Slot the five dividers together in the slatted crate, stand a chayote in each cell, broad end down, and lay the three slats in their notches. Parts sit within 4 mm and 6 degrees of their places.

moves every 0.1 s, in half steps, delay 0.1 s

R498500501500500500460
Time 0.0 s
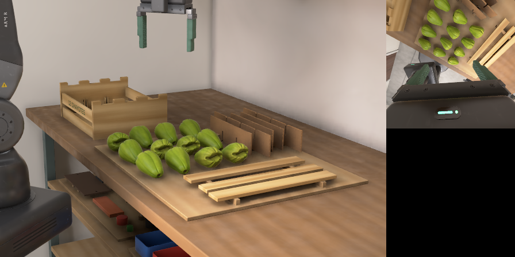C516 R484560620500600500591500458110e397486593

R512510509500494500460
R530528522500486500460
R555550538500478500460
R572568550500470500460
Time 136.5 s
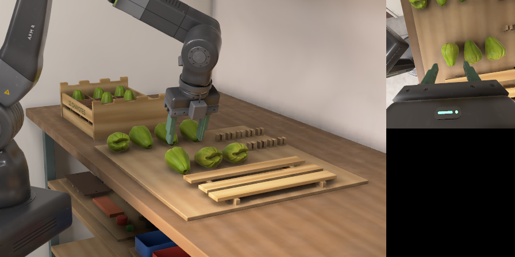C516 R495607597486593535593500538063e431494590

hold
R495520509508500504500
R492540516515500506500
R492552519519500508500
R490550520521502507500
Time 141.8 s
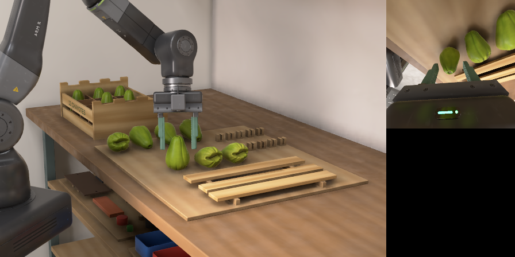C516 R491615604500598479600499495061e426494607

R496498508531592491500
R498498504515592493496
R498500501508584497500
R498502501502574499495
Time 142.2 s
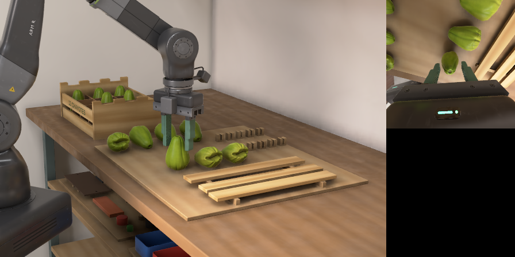C516 R491614606500600500574500433053e424492601

R498504501500554500500
R498504501500532500500
R497502500500514500500
hold
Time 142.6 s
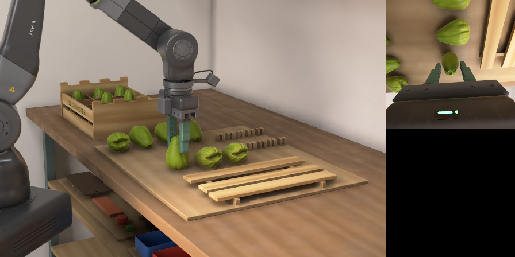C516 R491615606500600500546500411048e424492601

hold
R497498500500500500496
hold
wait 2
R498500501500500500496
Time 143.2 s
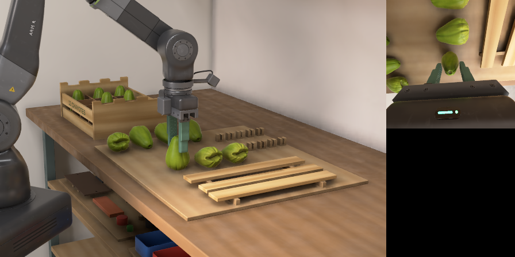C516 R491615605500600500546500411044e424492601

hold
R498500501500500500496
hold
R497498500500500500496
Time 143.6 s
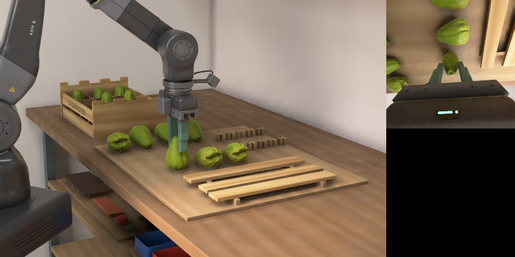C516 R491615606500600500546500411037e424492601

hold
R497494500500500500496
R498468501500500500505
R498436501499502498500
R496402505499512498500
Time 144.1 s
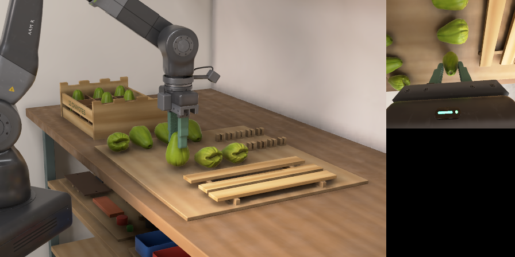C516 R491611606500600500546500411036e422492601

R487386515500526500500
R470396546500540500500
R450422576500548500500
R438458599501548502500
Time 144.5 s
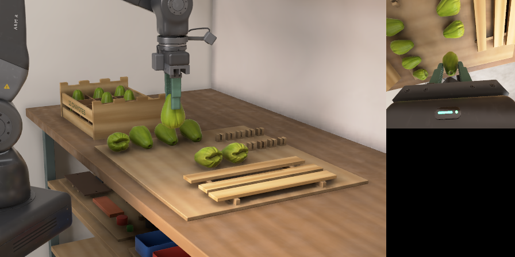C516 R487589612501600499525499403036e408488597

R431486610501544502500
R429500614501542502500
R429502614501540502500
R429502614503540500500
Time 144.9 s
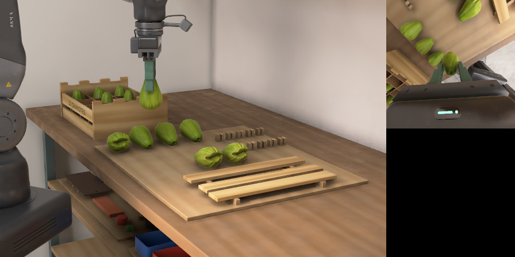C516 R472586636500600499492499400036e399487597

R427502615503540500500
R427502615501540502500
R429502614501542502500
R429504614500542500500
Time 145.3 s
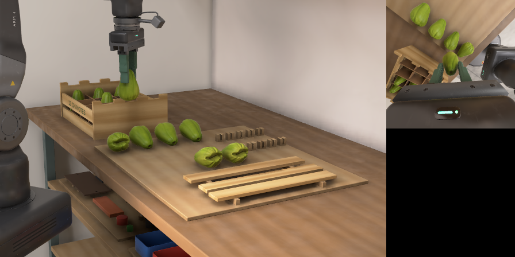C516 R457586660500600499463499407036e398487601

R429502614502540499500
R427502615503540500500
R429502614501540502500
R429504614501542502500
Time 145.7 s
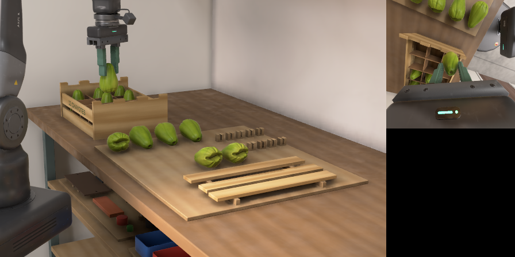C516 R442586684501600499437500423036e398489611

R429504614503542500500
R432502608503538500500
R438502596501534502500
R456502570501526502500
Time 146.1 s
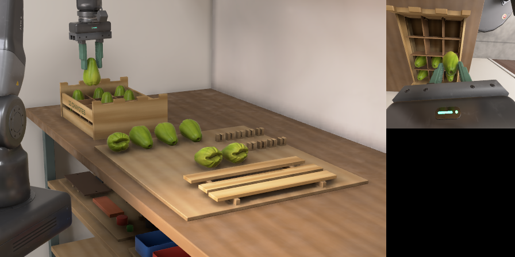C516 R427586708500600499417500444036e397493626

R473502544500516500500
R488500517
R495500504503502500500
hold
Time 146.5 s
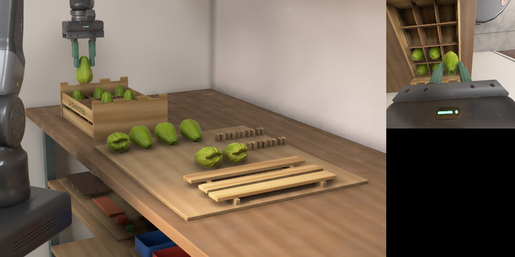C516 R422587716500600499412500453036e395496634

R500498497500500500500
hold
hold
hold
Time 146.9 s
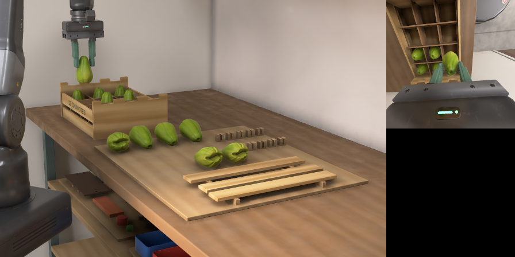C516 R422587716500600500412500453036e395496634

hold
hold
R501498494
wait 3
R500524497
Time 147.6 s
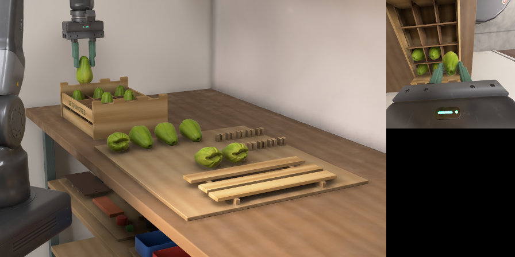C516 R422587716500600500412500453036e395496633

R500550497
R500564500
R500564500
R500562497
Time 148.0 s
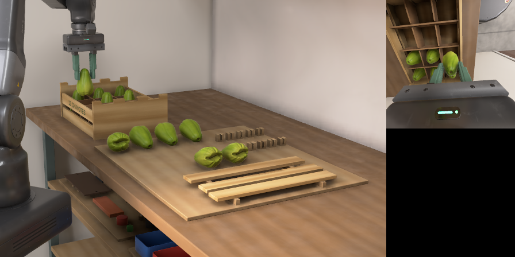C516 R422598716500600499412500453036e396497637

R500560497
R500552497
R499544498
R500534497
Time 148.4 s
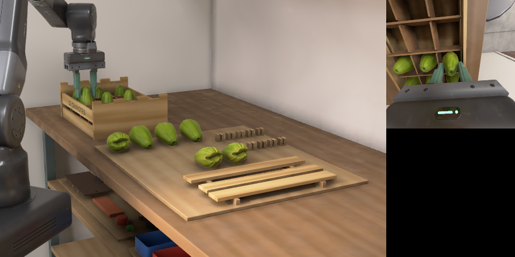C516 R422611716500600499412500453036e396500643

R500524497502500499510
R500512497500500500508
hold
hold
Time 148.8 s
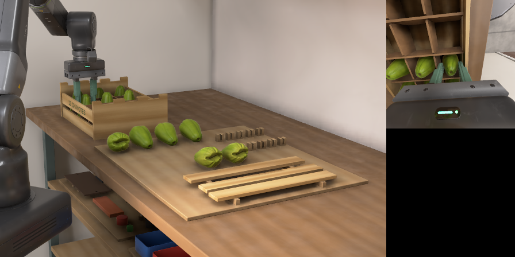C516 R422615716500600499412500453041e397502645

hold
hold
R499470498
R502440496
R512414483498500497500
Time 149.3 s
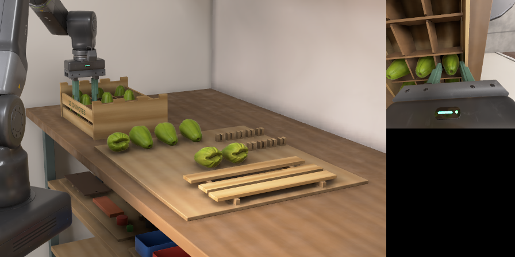C516 R422613716500600499412500453044e397501644

R527408464492500496520
R552436437492498496500
R572472414491498495500
R582496401491498495500
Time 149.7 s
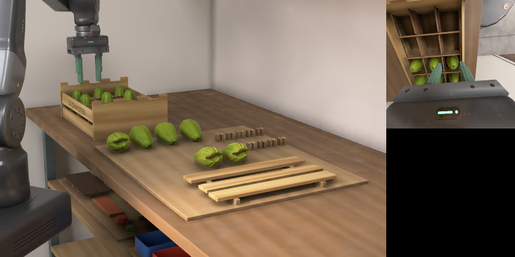C516 R428597708502600496412500453044e397496634

R582502401491498495500
R581504399491500495500
R581504399491500495500
R581504399491498495500
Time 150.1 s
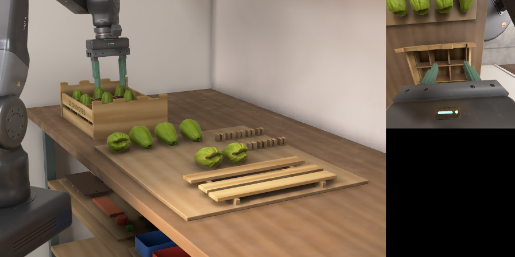C516 R446596687506599490412500452064e401493624

R582504401491498495500
R582504401491498495500
R582504401491498495500
R582504401489498493500
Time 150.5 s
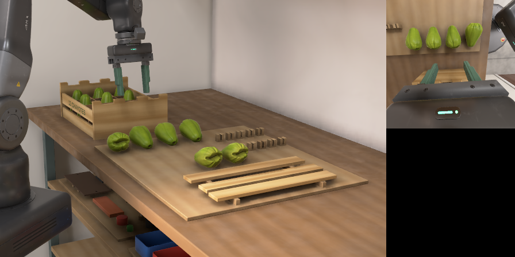C516 R464597666509598484413500451064e406491618

R582504401489500493500
R580504400491500495500
R580504400491498495500
R582504401491498495500
